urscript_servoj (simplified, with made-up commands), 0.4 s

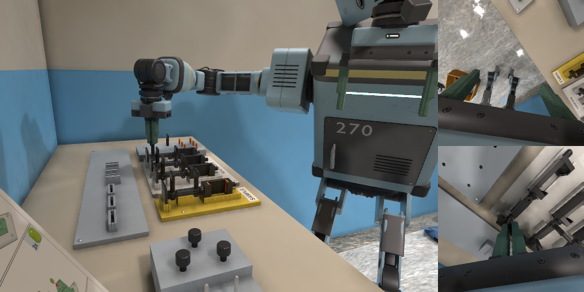R joints -44 77 83 105 88 -98 166, 339 -601 85, 0 -1 -100, -28 96 -1, 6. L joints 147 13 -87 94 116 -96 84, 432 -4 249, 0 0 -100, 0 -100 0, 110. Torso joints 345. Base. Camera 969 -14 300, -84 -47 -27, -49 87 2
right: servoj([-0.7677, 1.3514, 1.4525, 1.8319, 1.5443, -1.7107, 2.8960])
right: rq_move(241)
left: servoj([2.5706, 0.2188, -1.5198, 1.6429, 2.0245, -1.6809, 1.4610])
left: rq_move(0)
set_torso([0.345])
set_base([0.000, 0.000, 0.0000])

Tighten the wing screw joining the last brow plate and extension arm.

right: servoj([-0.7671, 1.3503, 1.4502, 1.8339, 1.5434, -1.7084, 2.8991])
right: rq_move(214)
set_base([0.000, 0.000, -0.0001])
